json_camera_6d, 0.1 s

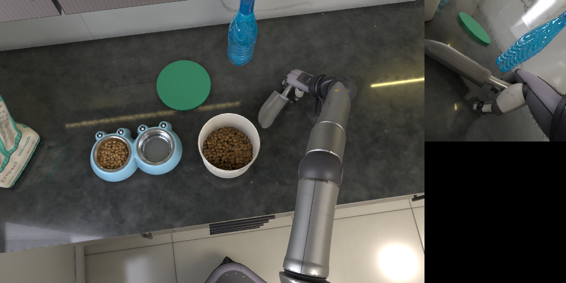R 222 -156 1151, -19 19 96, -73 -68 -1, 13, tips 25 5 104, 17 33 97, 5 28 59, -8 27 58. Camera 1936, 0 -29 -96
{"arm": {"position": [0.222, -0.156, 1.151], "rotation": [-0.652, 0.711, -0.262, -0.735, -0.678, -0.011], "gripper": 0.013, "thumb": [0.025, 0.005, 0.104], "index": [0.017, 0.033, 0.097], "middle": [0.005, 0.028, 0.059], "ring": [-0.008, 0.027, 0.058]}}

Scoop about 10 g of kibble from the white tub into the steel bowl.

{"arm": {"position": [0.222, -0.155, 1.153], "rotation": [-0.653, 0.710, -0.263, -0.733, -0.680, -0.014], "gripper": 0.013, "thumb": [0.029, 0.004, 0.105], "index": [0.016, 0.031, 0.095], "middle": [0.005, 0.030, 0.058], "ring": [-0.007, 0.028, 0.058]}}
